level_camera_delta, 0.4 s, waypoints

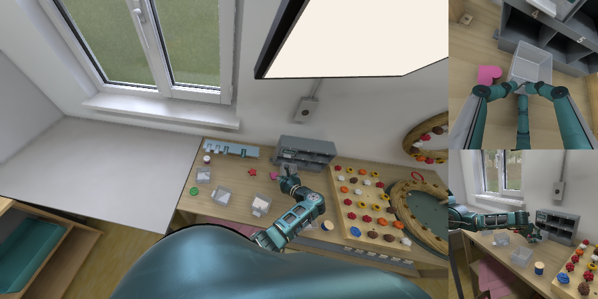R 329 730 385, 28 69 67, 92 1 -39, 17, tips 0 -20 152, 11 6 149, -15 9 152. Base. Camera 765, 0 78 62, 100 0 0

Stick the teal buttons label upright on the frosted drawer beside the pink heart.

R499500502501500506527t500490501i519511505m491505500 B500500500
